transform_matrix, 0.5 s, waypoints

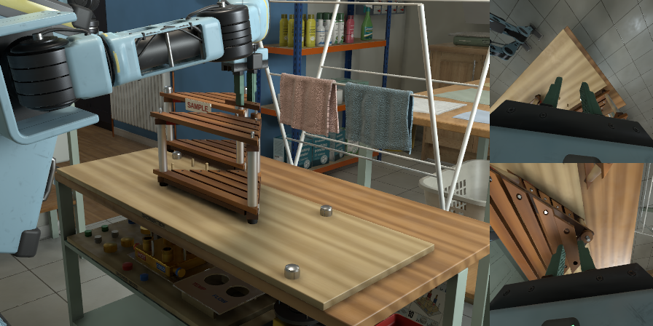R 598 -81 248, 0 -1 -100, 100 3 0, 25. L 412 365 272, 0 -1 -100, 80 60 0, 35. Base. Camera -312 -1144 510, 62 73 -29, 76 -65 0
right matrix: -0.025 1.000 -0.001 0.598 1.000 0.025 -0.011 -0.081 -0.011 -0.001 -1.000 0.248; gripper: 0.025
left matrix: -0.601 0.799 0.002 0.412 0.799 0.601 -0.007 0.365 -0.007 -0.002 -1.000 0.272; gripper: 0.035
base: 0.000 0.000 0.000

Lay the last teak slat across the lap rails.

right matrix: -0.023 1.000 0.000 0.599 1.000 0.023 -0.009 -0.082 -0.009 0.000 -1.000 0.230; gripper: 0.000
left matrix: -0.602 0.799 0.003 0.412 0.799 0.602 -0.007 0.366 -0.007 -0.002 -1.000 0.272
